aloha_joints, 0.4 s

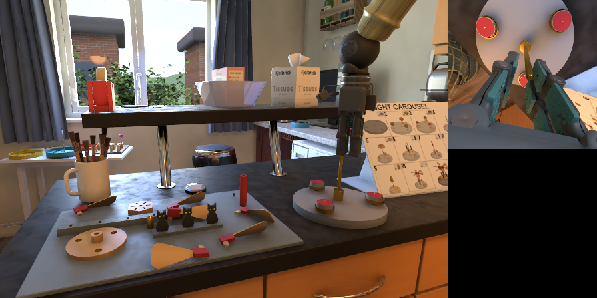R joints 170 31 -40 119 152 35 -20, 447 -651 168, 1 -1 -100, -7 -100 1, 22. Torso joints 711. Base. Camera 390 101 311, 47 -86 -21, -88 -48 0
[2.968, 0.541, -0.705, 2.079, 2.645, 0.612, -0.344, 0.19, 0.711, 0.000, 0.000, 0.000]

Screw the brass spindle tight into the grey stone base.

[2.971, 0.559, -0.707, 2.055, 2.642, 0.624, -1.169, 0.19, 0.711, 0.000, 0.000, 0.000]
